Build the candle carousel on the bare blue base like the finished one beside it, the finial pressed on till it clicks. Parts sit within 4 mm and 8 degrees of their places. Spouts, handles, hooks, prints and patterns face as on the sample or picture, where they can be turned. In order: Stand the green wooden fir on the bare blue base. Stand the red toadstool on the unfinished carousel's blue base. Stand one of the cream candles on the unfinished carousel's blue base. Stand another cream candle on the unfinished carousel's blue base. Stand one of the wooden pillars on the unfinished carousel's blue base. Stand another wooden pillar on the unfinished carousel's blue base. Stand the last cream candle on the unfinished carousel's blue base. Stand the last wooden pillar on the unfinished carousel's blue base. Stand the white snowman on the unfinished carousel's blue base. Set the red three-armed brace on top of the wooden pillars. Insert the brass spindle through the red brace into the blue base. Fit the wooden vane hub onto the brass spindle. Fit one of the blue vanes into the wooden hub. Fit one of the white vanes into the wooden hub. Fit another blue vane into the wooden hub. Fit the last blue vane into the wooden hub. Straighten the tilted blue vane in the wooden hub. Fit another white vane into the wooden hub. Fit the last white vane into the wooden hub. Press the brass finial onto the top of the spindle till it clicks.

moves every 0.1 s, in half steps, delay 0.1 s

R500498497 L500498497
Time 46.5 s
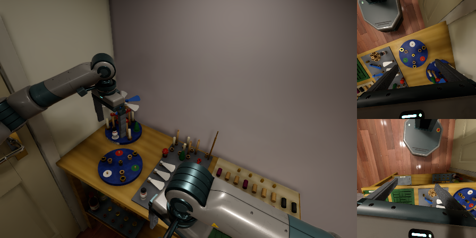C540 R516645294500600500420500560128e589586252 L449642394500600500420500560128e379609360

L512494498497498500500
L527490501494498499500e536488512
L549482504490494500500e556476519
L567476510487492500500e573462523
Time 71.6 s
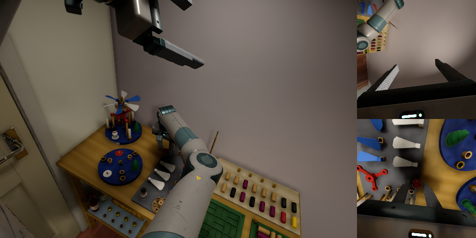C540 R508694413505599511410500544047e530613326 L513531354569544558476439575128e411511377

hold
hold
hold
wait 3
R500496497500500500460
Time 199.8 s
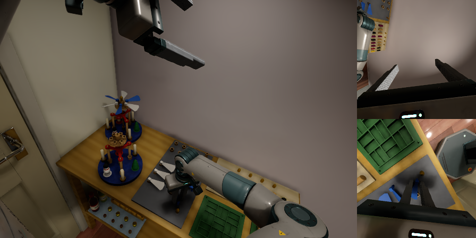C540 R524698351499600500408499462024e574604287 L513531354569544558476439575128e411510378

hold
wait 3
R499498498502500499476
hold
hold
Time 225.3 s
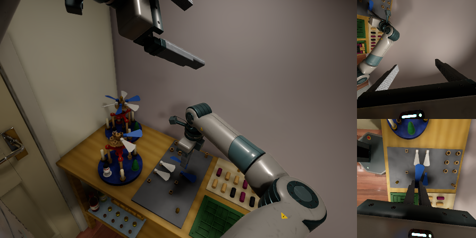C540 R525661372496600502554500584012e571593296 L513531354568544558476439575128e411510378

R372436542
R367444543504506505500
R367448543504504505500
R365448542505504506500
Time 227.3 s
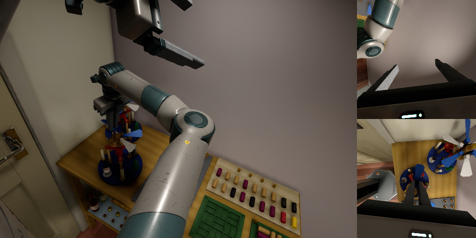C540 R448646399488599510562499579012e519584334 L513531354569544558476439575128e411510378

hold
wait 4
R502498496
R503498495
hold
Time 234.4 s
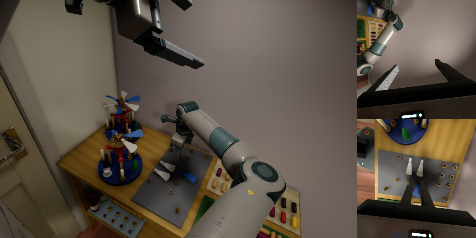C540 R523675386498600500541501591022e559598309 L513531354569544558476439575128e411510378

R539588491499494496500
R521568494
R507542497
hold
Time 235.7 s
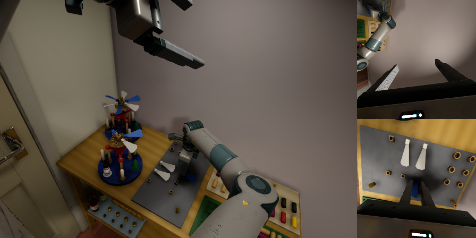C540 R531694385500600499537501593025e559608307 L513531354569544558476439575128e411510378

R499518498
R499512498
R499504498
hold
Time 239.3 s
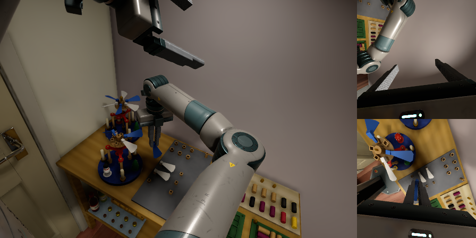C540 R491650384501600496592500540012e544584322 L513531354569544558476439575128e411510378

R363434495497560500500
R365448496497558500500
R371468496497554500500
R394500496498544501500
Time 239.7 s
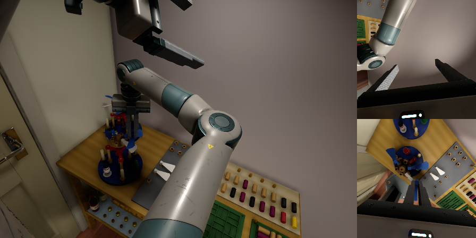C540 R470640384500600494600500508012e531578329 L513531354569544558476439575128e411510378

R421530497498532501500
R451546496498520501500
R475548497
R490534498
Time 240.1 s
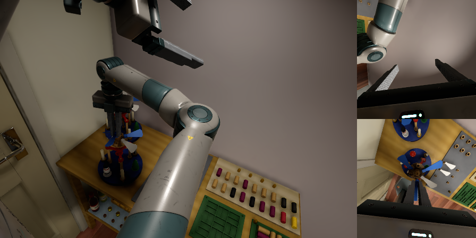C540 R455642384499600493599500488012e520579334 L512531355569544558476439575128e411510378

R496518495503502500500
hold
hold
R500498497500500500500
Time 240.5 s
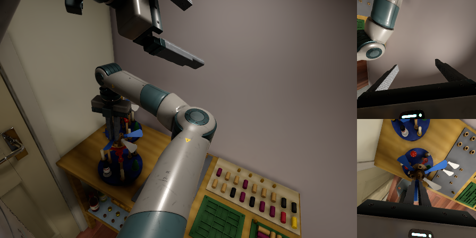C540 R454647384499600493599500486012e520582334 L513531354569544558476439575128e411510378

hold
hold
hold
hold
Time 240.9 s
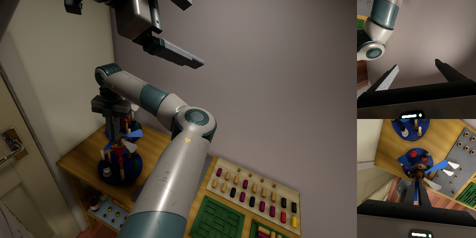C540 R454647384499600493599500486012e520582334 L513531355569544558476439575128e411510378

hold
hold
R502498496
hold
hold
R502498496
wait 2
R501498494500498500500
R504502492502494499500
R505504491503490500500
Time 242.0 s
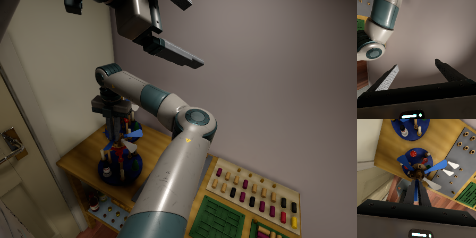C540 R454647384499600493599500486012e520582334 L513531354569544558476439575128e411510378

R507506489503490500500
R505508491501492502500
R504510492
R501512494500498500500
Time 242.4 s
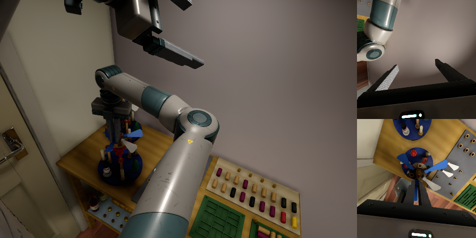C540 R455648383499600494600501491012e522582334 L513531354569544558476439575128e411510378

R500514497500502500500
R499514498500504500500
R497514497500506500500
R497514497
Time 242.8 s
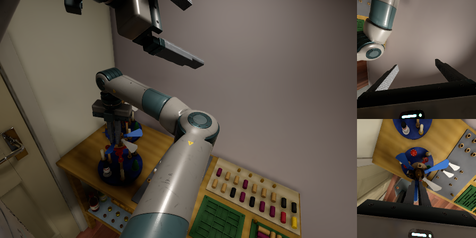C540 R455650383499600494600501491012e522584333 L513531354569544558476439575128e411510378

R499516498
R500518497
R500520497
R500518497
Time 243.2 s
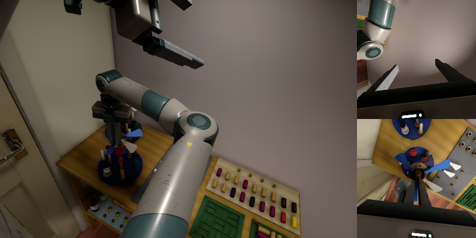C540 R454652382499600494599501489012e522585334 L513531354569544558476439575128e411510378

hold
R502498499
R502498499
hold
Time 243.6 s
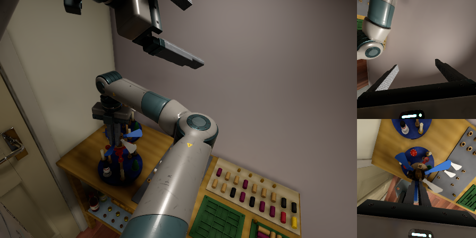C540 R454652382498600494599501489012e522585334 L513531354569544558476439575128e411510378

hold
hold
hold
R502498496500500500510
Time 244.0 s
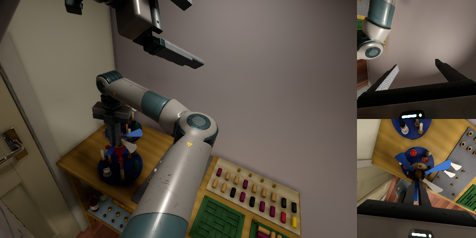C540 R454652383499600494599501489012e522585334 L513531355569544558476439575128e411510378

hold
hold
R500494497
R500482497
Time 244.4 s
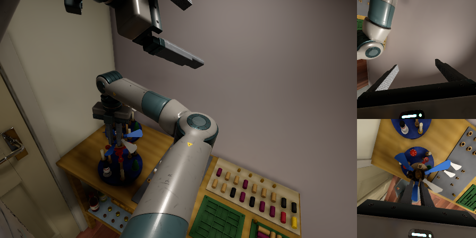C540 R455652383499600494599501489022e522585334 L513531355569544558476439575128e411510378

R500468497502498499500
R497454500502490499500
R495448504502478499500
R493450511504466499500
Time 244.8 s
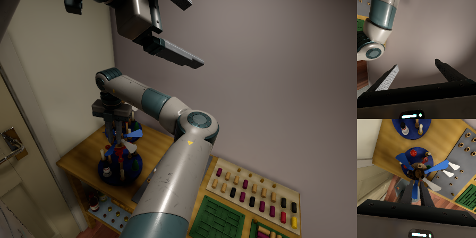C540 R454649383499600494600500490022e521583334 L513531354569544558476439575128e411510378

R493458516504456499500
R491466520506452501500
R489472524506450501500
R487478526506448501500
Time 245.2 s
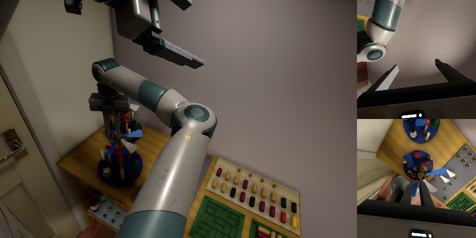C540 R453642385500600496599500511022e519578334 L513531354569544558476439575128e411510378

R486482527506448501500
R484486528506448501500
R484488531506448501500
R482490532506448501500
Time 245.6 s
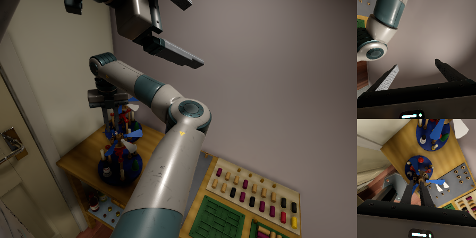C540 R451639390501600499592500538022e515577335 L513531354569544558476439575128e411510378

R482494532506448501500
R483504529507448502500
R486512527507450502500
R489524519504460502500
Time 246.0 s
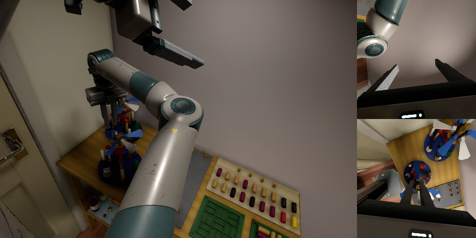C540 R448638395500600502578499563022e511577337 L513531354569544558476439575128e411510378

R493528511504472502500
R495524504
hold
hold
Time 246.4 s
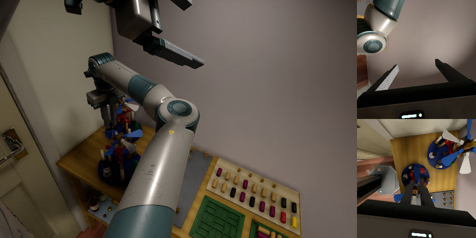C540 R447642398498600504565498576022e509579337 L513531355569544558476439575128e411510378

R502500496500500500500
hold
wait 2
R500506497500500500503
R500514497
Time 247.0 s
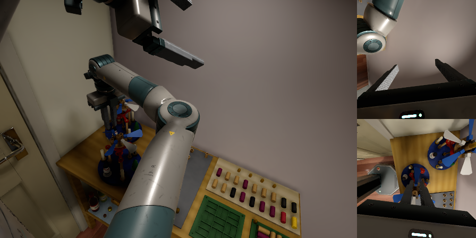C540 R447643398498600504564498576022e509580337 L513531354569544558476439575128e411510378

R500524497498498501500
R500530497
R500530497
R499524496
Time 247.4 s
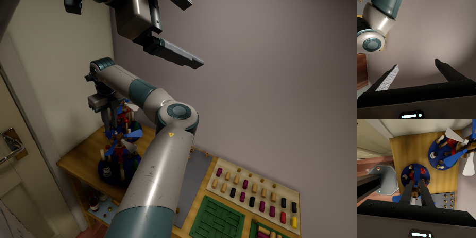C540 R447647398498600503564499577025e509582337 L513531354569544558476439575128e411510378

hold
hold
R500500497
hold
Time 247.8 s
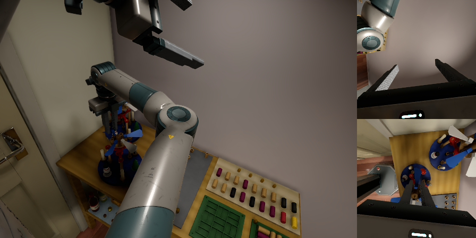C540 R447650398498600503564499577025e509584337 L513531355569544558476439575128e411510378

hold
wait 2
R500500497500500500475
hold
hold
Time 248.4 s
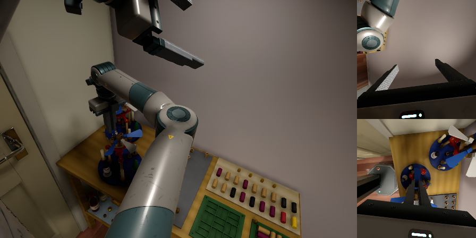C540 R447650398498600503564499577011e509584337 L513531354569544558476439575128e411510378

hold
hold
hold
R502498496503500503500
R502494496506500508500
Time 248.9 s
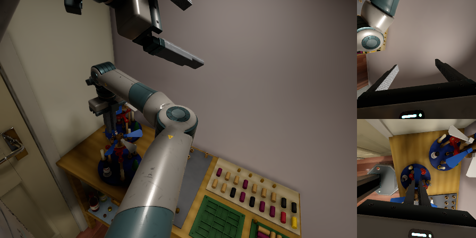C540 R447650398498600503564499577011e509584337 L513531354569544558476439575128e411510378

R502492496511500514500
R502488496516500520500
R503486495521500526500
R502484493524498532500
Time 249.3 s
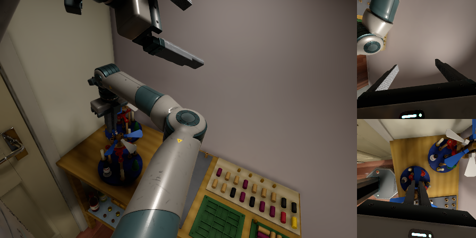C540 R447649398491599509564499577011e515585336 L513531354569544558476439575128e411510378

R502484493525498534500
R504484492526498536500
R505484493528498534500
R505486493529498536500
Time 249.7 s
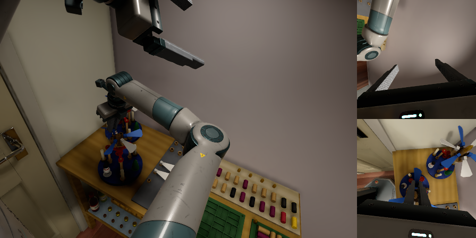C540 R448647398473594522563500578011e529591330 L513531354569544558476439575128e411510378

R504486492528500534500
R505490491525500534500
R504490492522498531500
R505492493521498526500
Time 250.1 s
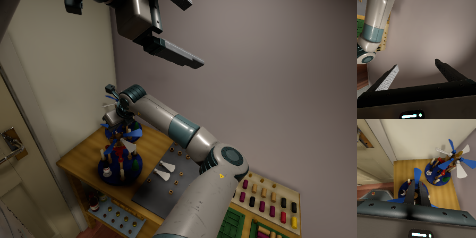C540 R448646397457583535563500578011e542600322 L513531354569544558476439575128e411510378

R503496495516498520500
R502496496511500514500
hold
R497498497504500505500
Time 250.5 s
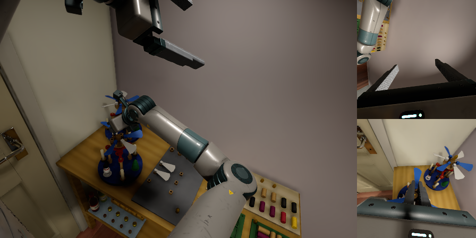C540 R449645397448575541562500578011e548608316 L513531354569544558476439575128e411510378

hold
hold
hold
hold
hold
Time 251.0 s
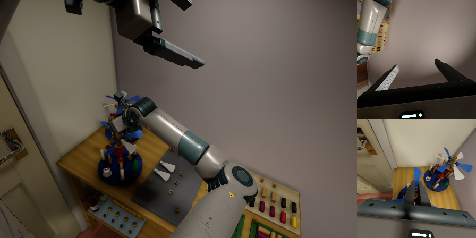C540 R449645396447573542562500578011e549610315 L513531354569544558476439575128e411510378

R500500497500502500500
R502504499500504500500
R502510499500506500500
R502512499
R499514498
R499512498
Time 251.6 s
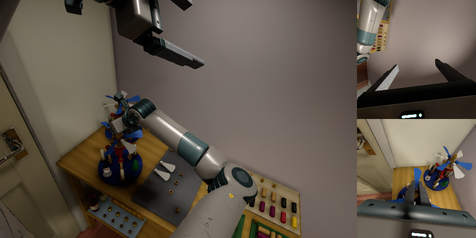C540 R449646397448573543564500577011e549610315 L513531354569544558476439575128e411510378

R499512498
R499514498
R499514498
R500516500
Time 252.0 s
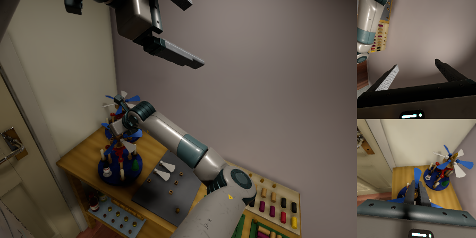C540 R449648397448573544564500576011e549612314 L513531354569544558476439575128e411510378

R502518499
R502520499
R500520497
R500520497
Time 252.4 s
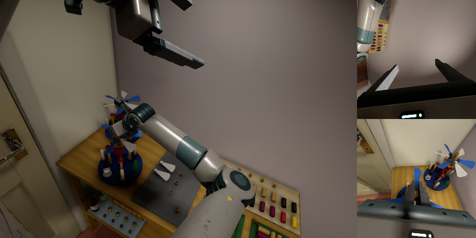C540 R449650397447573544564500576011e549613314 L513531354569544558476439575128e411510378

R500520497
R500498497500500500500
R500498497499500498500
hold
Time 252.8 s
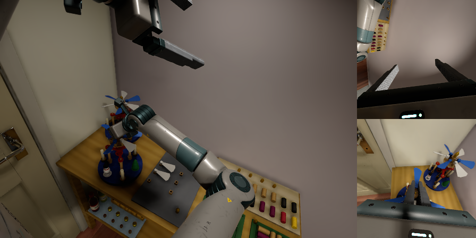C540 R449651397447572545564500576011e549614313 L513531354569544558476439575128e411510378

hold
hold
hold
R500500497499500498510
